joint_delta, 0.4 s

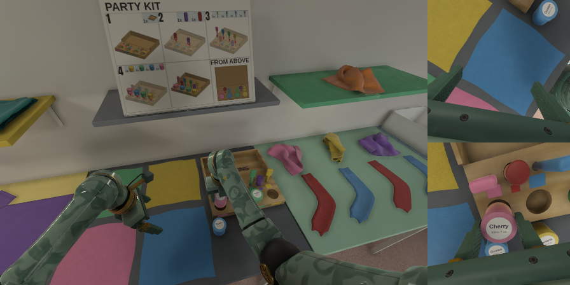R joints 25 -10 -10 77 130 125 148, 465 -119 90, 1 -1 -100, 0 -100 1, 50. L joints 26 28 -37 110 83 -111 12, 407 124 171, 11 -32 -94, -94 -35 1, 110. Torso joints 445. Base. Head -12 42. Camera 116 -17 709, 73 -16 -67, -21 -98 0

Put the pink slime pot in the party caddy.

R493491520481515455513490 B500500500
